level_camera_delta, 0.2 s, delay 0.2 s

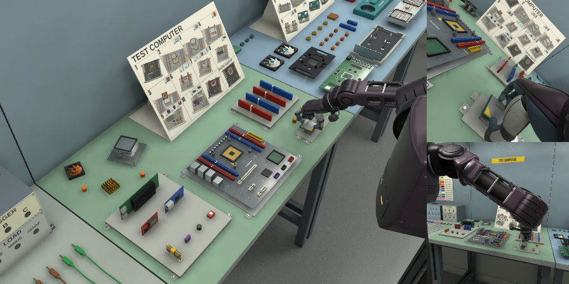R 314 1023 1066, 0 100 0, -82 0 57, 21, tips 14 15 91, 14 61 92, 5 37 56, -8 33 50, -18 33 45. Base. Camera 1043, 0 72 70, 100 0 0

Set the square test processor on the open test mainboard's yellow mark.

R424464465500501500485t500506498i501493497m500501497r500500498l500501498
